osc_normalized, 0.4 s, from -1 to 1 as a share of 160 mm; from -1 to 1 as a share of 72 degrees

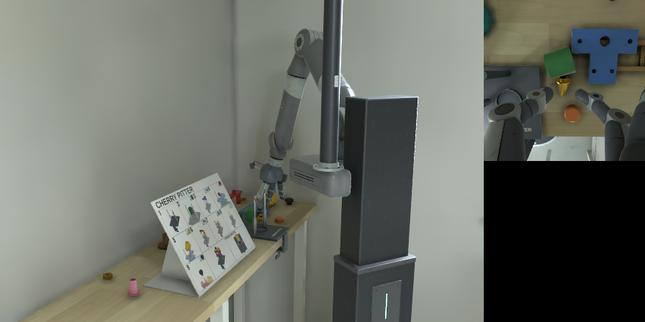R 518 65 80, 19 18 -97, 62 -78 -2, 35, tips 0 -30 176, 30 125 157, 0 28 178, -30 125 157. Base. Camera -1246 993 654, 89 -42 -19, -43 -90 0

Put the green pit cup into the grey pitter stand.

[0.003, -0.001, -0.045, 0.000, 0.000, 0.000, 0.54, 0.000, 0.000, 0.000, 0.000, 0.000, 0.000, 0.000, 0.000, 0.000, 0.000, 0.000, 0.000, 0.000, 0.000, 0.000]
